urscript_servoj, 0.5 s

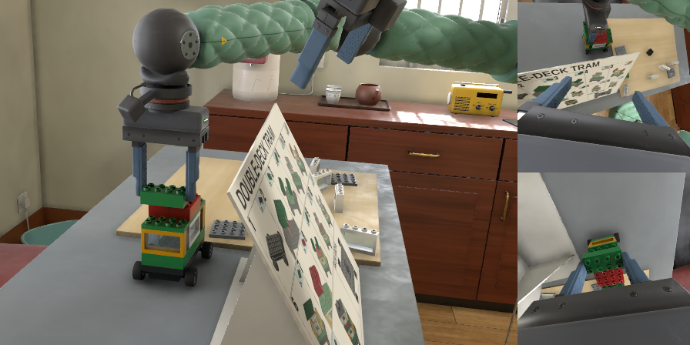R joints 98 -6 -100 42 -77 88 -24, 979 195 148, 0 0 -100, 95 -33 0, 62. L joints 96 60 -72 103 105 -83 6, 789 306 348, 26 -43 -87, -67 -73 16, 110. Torso joints 602. Base. Camera 997 1031 440, -17 -94 -30, -99 16 5
servoj([1.7129, -0.1014, -1.7506, 0.7352, -1.3369, 1.5390, -0.4167]) # right
rq_move(110) # right
servoj([1.6783, 1.0387, -1.2530, 1.7949, 1.8300, -1.4448, 0.1067]) # left
rq_move(0) # left
set_torso([0.602])
set_base([0.000, 0.000, 0.0000])

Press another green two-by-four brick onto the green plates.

servoj([1.6919, -0.0959, -1.7582, 0.7464, -1.3477, 1.5179, -0.4120]) # right
rq_move(138) # right
set_base([0.000, 0.000, -0.0003])
